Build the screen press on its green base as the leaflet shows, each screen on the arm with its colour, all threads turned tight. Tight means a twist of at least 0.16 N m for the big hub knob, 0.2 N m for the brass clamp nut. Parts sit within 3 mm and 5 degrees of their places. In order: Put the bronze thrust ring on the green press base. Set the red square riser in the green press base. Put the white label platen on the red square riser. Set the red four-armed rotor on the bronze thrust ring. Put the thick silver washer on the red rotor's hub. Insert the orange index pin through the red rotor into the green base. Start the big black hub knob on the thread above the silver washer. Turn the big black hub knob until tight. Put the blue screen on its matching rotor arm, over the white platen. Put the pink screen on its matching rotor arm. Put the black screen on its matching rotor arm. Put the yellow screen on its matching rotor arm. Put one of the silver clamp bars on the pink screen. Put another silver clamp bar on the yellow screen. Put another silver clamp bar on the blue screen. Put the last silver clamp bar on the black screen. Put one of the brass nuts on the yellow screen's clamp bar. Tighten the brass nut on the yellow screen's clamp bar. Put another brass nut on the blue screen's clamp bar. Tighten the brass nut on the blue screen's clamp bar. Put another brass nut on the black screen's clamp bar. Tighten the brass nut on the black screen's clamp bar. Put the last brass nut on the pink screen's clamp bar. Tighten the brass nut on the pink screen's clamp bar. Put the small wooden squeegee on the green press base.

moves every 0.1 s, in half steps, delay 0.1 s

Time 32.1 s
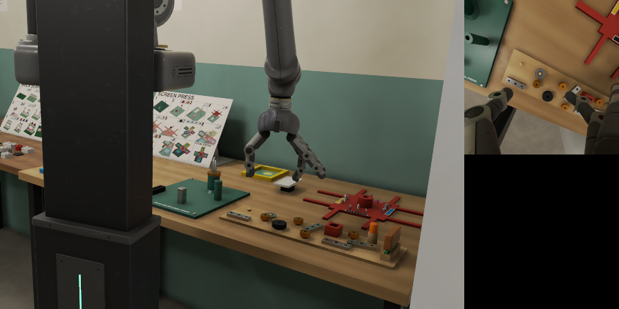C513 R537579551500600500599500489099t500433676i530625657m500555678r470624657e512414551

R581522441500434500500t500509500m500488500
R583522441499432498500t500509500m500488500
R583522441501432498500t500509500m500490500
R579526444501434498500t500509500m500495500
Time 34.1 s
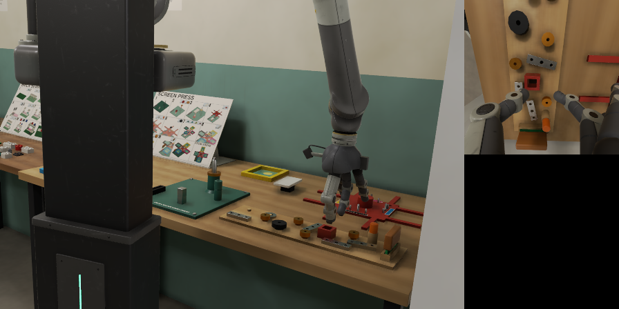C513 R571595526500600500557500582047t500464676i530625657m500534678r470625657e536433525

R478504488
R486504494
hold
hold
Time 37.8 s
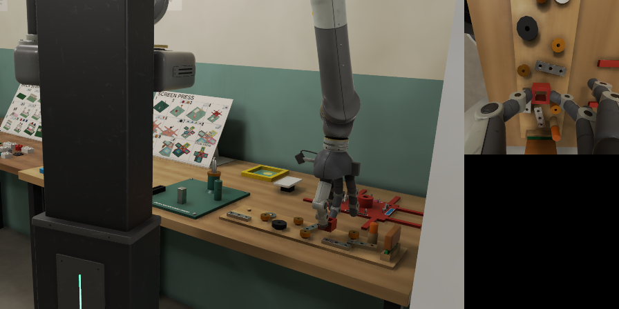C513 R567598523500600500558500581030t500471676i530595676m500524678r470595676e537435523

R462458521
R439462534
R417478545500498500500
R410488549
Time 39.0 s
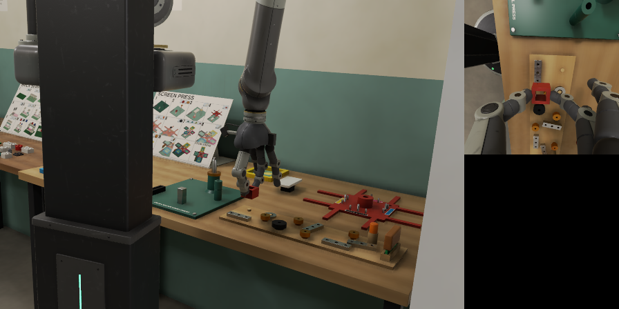C513 R515587550500600500557500582030t500471676i530595676m500524678r470595676e520420546

R410492547501498502500
R410492547
R408492548
R408492550
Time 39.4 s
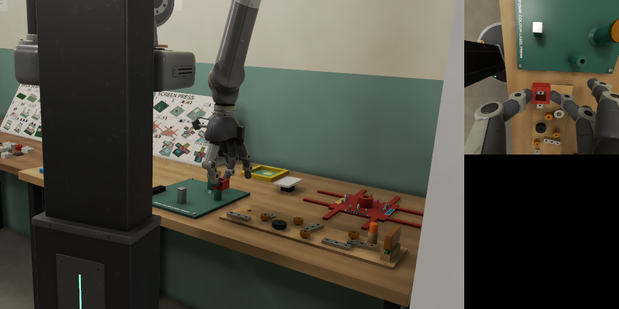C513 R495586561500600500556500583030t500471676i530595676m500524678r470595676e512419557

R410492549500498500500
R412498548e439504555
R417506545501498502500
R444522529
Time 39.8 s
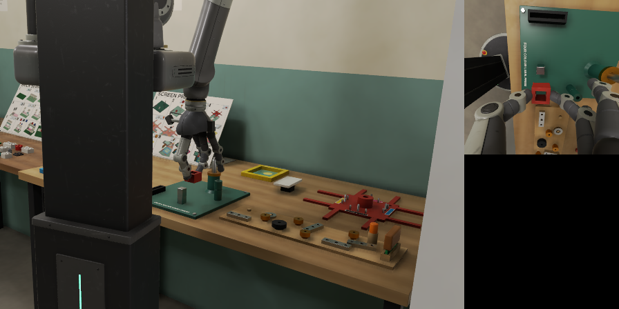C513 R475585571500600500555500583030t500471676i530595676m500524678r470595676e498419571

R473530514
R489522505
hold
hold
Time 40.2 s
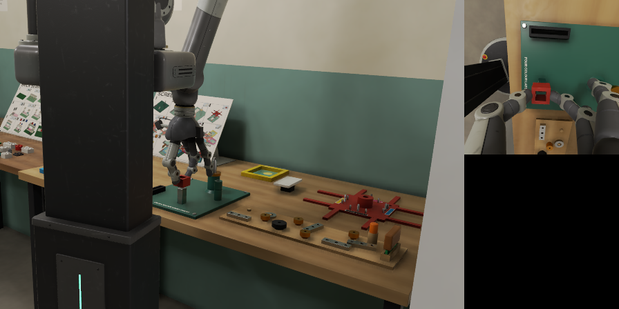C513 R469590574499600500555501584030t500471676i530595676m500524678r470595676e494425578

hold
hold
hold
R502500501
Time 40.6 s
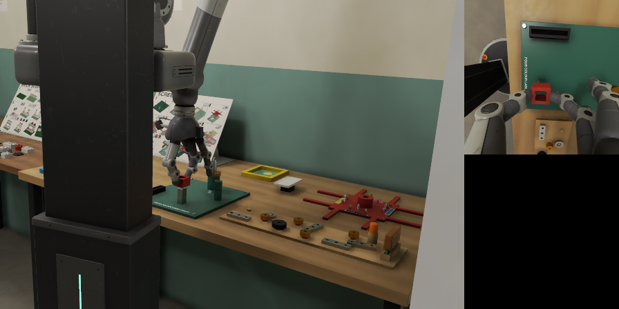C513 R469590574499600500555500584030t500471676i530595676m500524678r470595676e495425577

R503504503501500498500
R505508503
R502510501
R500512500
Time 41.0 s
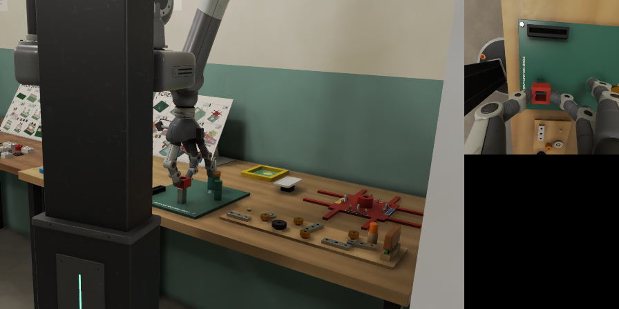C513 R470591575500600501555499584030t500471676i530595676m500524678r470595676e496426578

R499512498
R500510500
R501512502
R502512501
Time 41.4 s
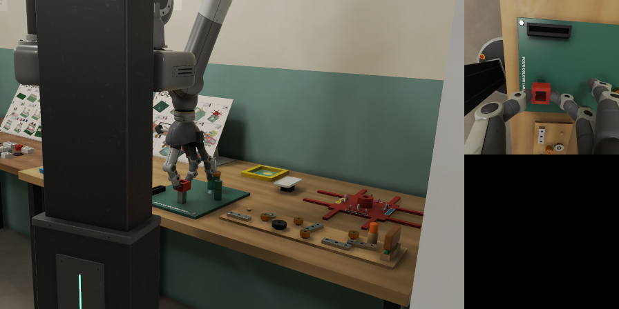C513 R469593574500600501555499584030t500471676i530595676m500524678r470595676e497429579

R502510501
R502510501
R502512501
R502512501
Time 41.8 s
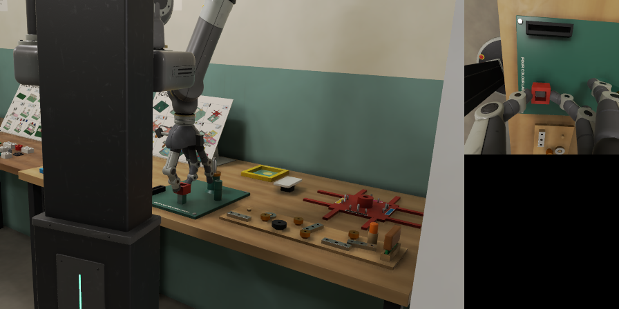C513 R469596574500600501555500583030t500471676i530595676m500524678r470595676e498432580

R502510501
R502510501
R502512501
R502512501500500500500
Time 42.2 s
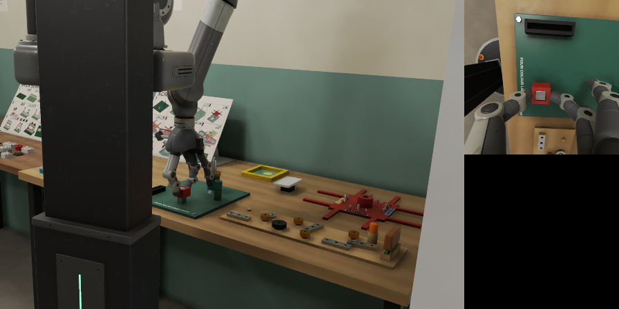C513 R469598574500600501555500583030t500471676i530595676m500524678r470595676e499435581

R502512501
R502512499
R502512499
R502512501
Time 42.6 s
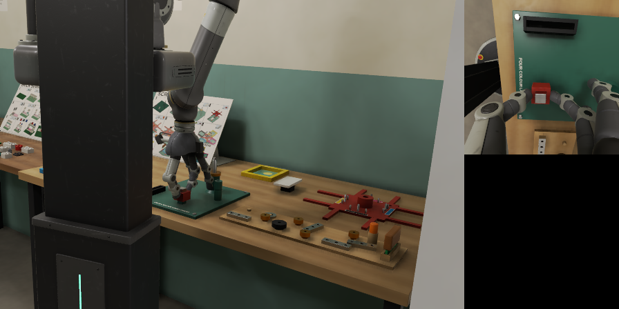C513 R469601574500600500555500583030t500471676i530595676m500524678r470595676e500438582

R502510501
R502510501
R502512501
R502510499
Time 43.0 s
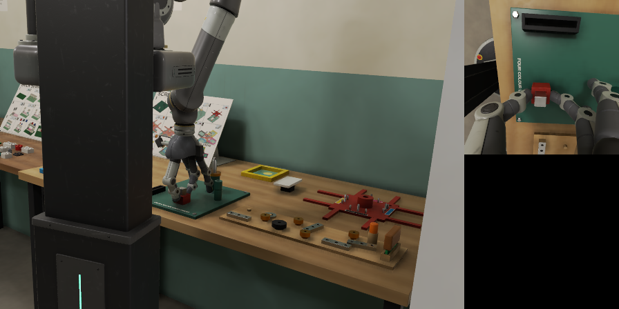C513 R469603574500600500555500583030t500471676i530595676m500524678r470595676e501441582

R502506499
R500500500
hold
hold
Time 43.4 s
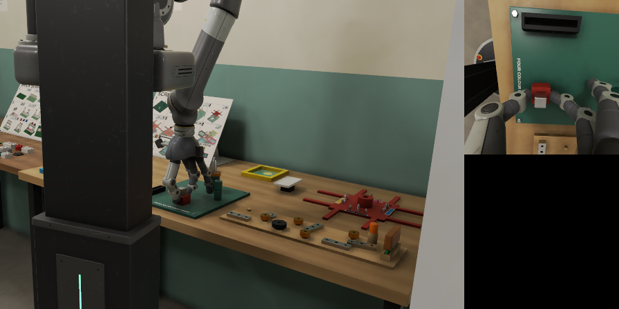C513 R469604574500600500555500583030t500471676i530595676m500524677r470595676e501441583

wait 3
R502500501t500507498m500490497
Rt500501500m500499500
Rt500499500m500501500
Rt500498500m500503500
Rt500497500m500504500
Rt500497500i500502499m500505500r500502499
Rt500497500
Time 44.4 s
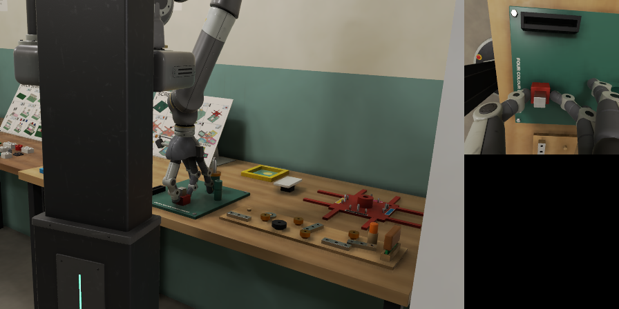C513 R470604575500600500555500583037t500467676i530595676m500527678r470595676e501441583

hold
R499482498t500493500i500512494m500508500r500513494
R499448498t500485500i500520489m500516500r500517491
R498418501t500478500i500520488m500523500r500516490
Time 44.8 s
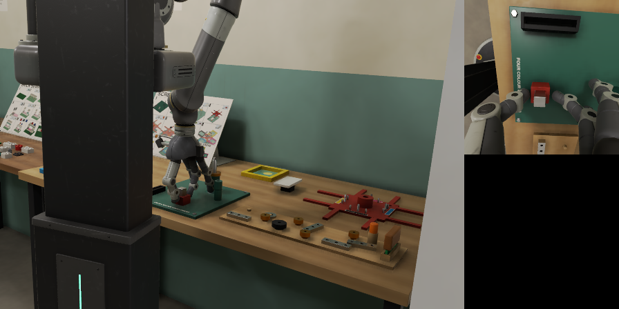C513 R470602575500600501555500583045t500464676i530599674m500532678r470600674e501440582

R500406500t500473500i500515490m500526500r500513490
R512408505t500473500i500509492m500526500r500512490
R532416518t500482500i500505495r500509493
R554438534t500490499i500505496r500506496
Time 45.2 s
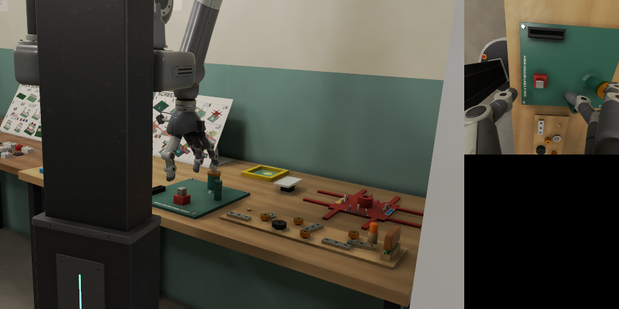C513 R471583575500600501555499583102t500436677i530621660m500562679r470619662e489417575

R573472550i500505496
R587502556
R591514555i500503497
R590516553499498498500r500502498
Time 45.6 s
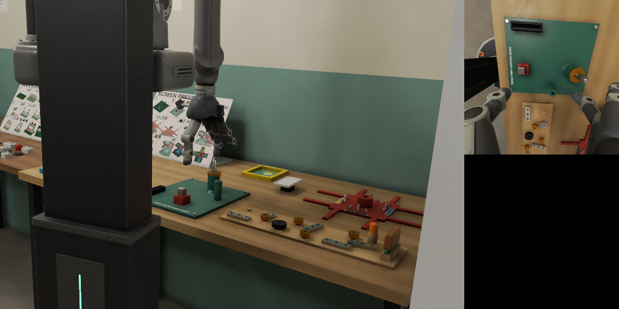C513 R485576585500600501555500583120t500428676i530623658m500571678r470623658e478409573

R588516552e499538534
R588518553
R589518555
R590518553
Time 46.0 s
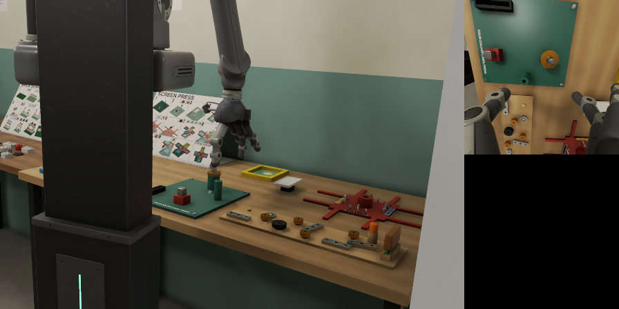C513 R505579597500600500555500584120t500427676i530625657m500571678r470623659e478417580

R588518552
R588518553
R588516553
R590516553
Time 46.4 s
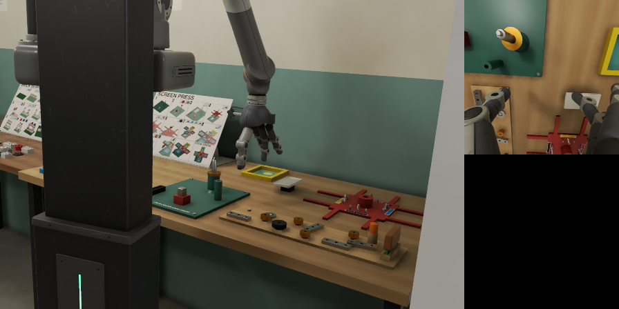C513 R525583609500600500554500584120t500427676i530625657m500571678r470623659e483428586

R588518553502498499500
R586520552
R582526551
R568532541
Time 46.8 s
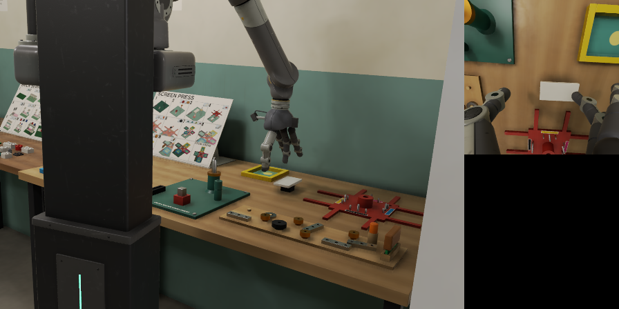C513 R544587621499600500554501584121t500427676i530625657m500571678r470623659e491442589

R540538524
R517534510
R503518503
hold
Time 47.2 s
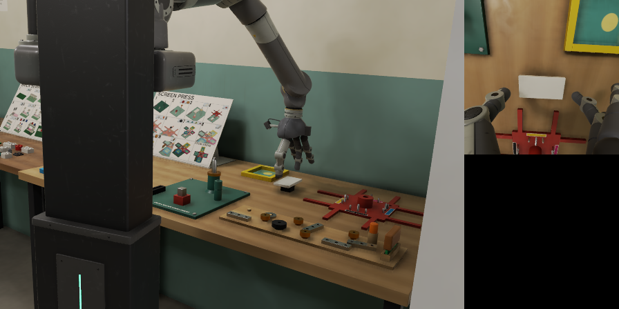C513 R554595627499600500554501584121t500427676i530625657m500571678r470623659e496455590

hold
R499520498
R499540498499500498500
R500542500e498538509
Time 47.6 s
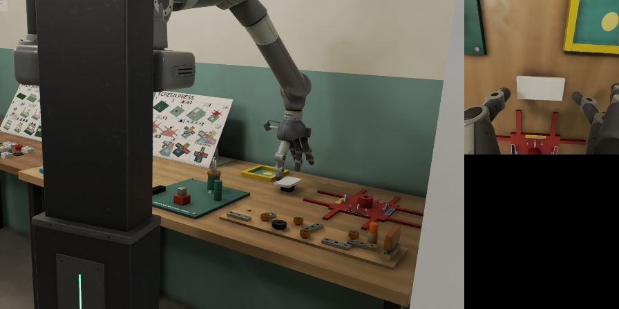C513 R554597627500600500554500584121t500427676i530625657m500571678r470623659e497457590

R499530502
R498516499
hold
hold
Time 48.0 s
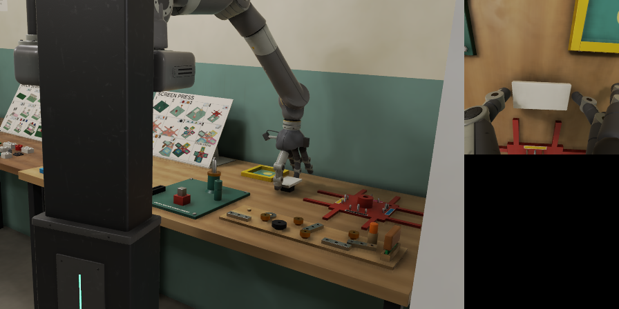C513 R554604627501600500554500584121t500427676i530625657m500571678r470623659e497463591

R500500500t500505500m500496500r500502498
Rm500495500
Rt500505500m500495500
Rm500495500
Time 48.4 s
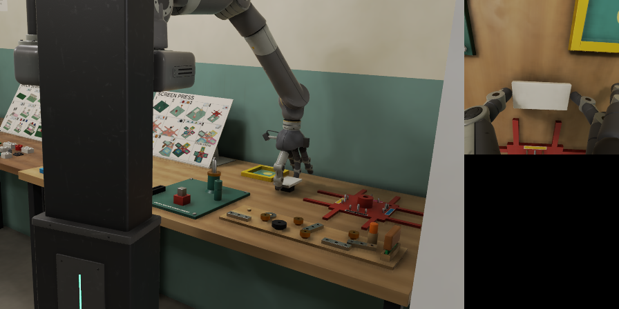C513 R554604627501600500554500584113t500430676i530625657m500567678r470622659e497463591

Rt500502500m500495500
Rt500502500m500495500
Rt500503500m500499500
Ri500499501m500494501r500502498
Rt500510501i500494505m500483500r500499501
Rt500517501i500493506m500472499r500495504
Rt500519501i500492506m500471498r500492506
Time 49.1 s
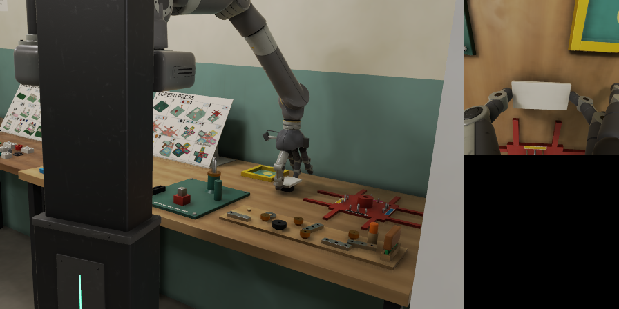C513 R554604627501600500554500584106t500433676i530623658m500562678r470621660e497463591

R500496500t500521500i500492506m500470497r500492506
R500490500i500492506r500492506
R500484500i500492505m500470497r500492505
R500480500i500492505r500493505
